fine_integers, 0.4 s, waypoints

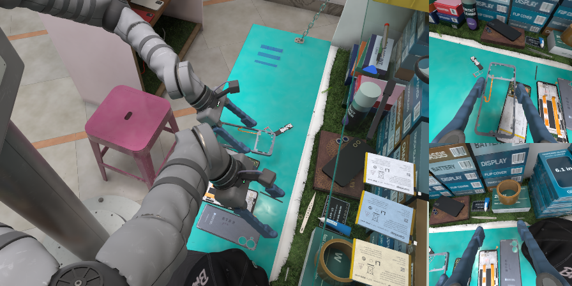R 631 -206 147, 60 -23 -77, -36 -93 0, 80. L 620 49 66, 67 -24 -71, -35 -94 0, 75. Camera 481 -459 848, 5 53 -84, 100 -10 0
63102,-20579,14675,27930,-5208,10127,8000,61979,4934,6572,27410,-4944,11398,7537

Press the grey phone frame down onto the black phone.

63101,-20576,14675,27918,-5188,10160,8000,57616,828,4057,26206,-7360,10863,6600
